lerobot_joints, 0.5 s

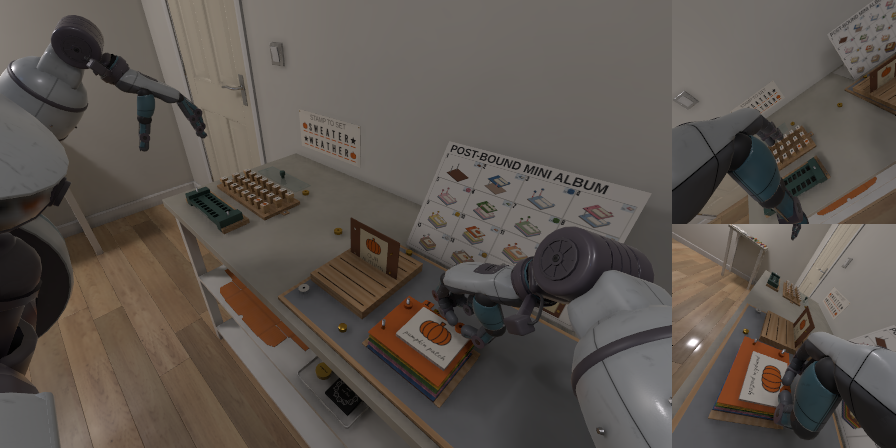R joints 122 65 -81 110 111 -63 -37, 678 -216 880, 1 3 -100, 21 98 3, 3, tips 24 40 134, 27 71 136, 9 56 79. L joints 10 77 71 125 89 -98 23, 490 527 1084, 0 0 -100, -100 0 0, 119, tips 21 14 152, 30 -130 154, 6 -130 154. Torso joints 267. Base. Camera 279 -374 1353, 53 65 -55, 76 -65 -3
{"right_j1.pos": 121.6, "right_j2.pos": 64.7, "right_j3.pos": -80.5, "right_j4.pos": 110.5, "right_j5.pos": 111.4, "right_j6.pos": -62.6, "right_j7.pos": -36.6, "right_grip.pos": 3, "right_thumb_x.pos": 23.7, "right_thumb_y.pos": 40.0, "right_thumb_z.pos": 133.7, "right_index_x.pos": 26.9, "right_index_y.pos": 71.0, "right_index_z.pos": 136.2, "right_middle_x.pos": 9.0, "right_middle_y.pos": 56.0, "right_middle_z.pos": 79.0, "left_j1.pos": 10.0, "left_j2.pos": 77.4, "left_j3.pos": 70.7, "left_j4.pos": 124.8, "left_j5.pos": 89.0, "left_j6.pos": -98.3, "left_j7.pos": 23.0, "left_grip.pos": 100, "left_thumb_x.pos": 21.4, "left_thumb_y.pos": 13.5, "left_thumb_z.pos": 151.9, "left_index_x.pos": 29.9, "left_index_y.pos": -129.6, "left_index_z.pos": 153.6, "left_middle_x.pos": 5.8, "left_middle_y.pos": -130.1, "left_middle_z.pos": 154.5, "t1.pos": 266.8, "forward.pos": 0.0, "left.pos": 0.0, "turn_left.pos": 0.0}

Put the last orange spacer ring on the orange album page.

{"right_j1.pos": 123.1, "right_j2.pos": 61.4, "right_j3.pos": -82.5, "right_j4.pos": 122.3, "right_j5.pos": 103.5, "right_j6.pos": -57.3, "right_j7.pos": -20.3, "right_grip.pos": 0, "right_thumb_x.pos": 25.7, "right_thumb_y.pos": 52.0, "right_thumb_z.pos": 128.5, "right_index_x.pos": 29.0, "right_index_y.pos": 60.1, "right_index_z.pos": 130.2, "right_middle_x.pos": 9.0, "right_middle_y.pos": 56.0, "right_middle_z.pos": 79.0, "left_j1.pos": 10.0, "left_j2.pos": 77.4, "left_j3.pos": 70.7, "left_j4.pos": 124.8, "left_j5.pos": 89.0, "left_j6.pos": -98.3, "left_j7.pos": 23.0, "left_grip.pos": 100, "left_thumb_x.pos": 21.4, "left_thumb_y.pos": 13.5, "left_thumb_z.pos": 151.9, "left_index_x.pos": 29.9, "left_index_y.pos": -129.6, "left_index_z.pos": 153.6, "left_middle_x.pos": 5.8, "left_middle_y.pos": -130.1, "left_middle_z.pos": 154.5, "t1.pos": 266.6, "forward.pos": 0.0, "left.pos": 0.0, "turn_left.pos": 0.0}
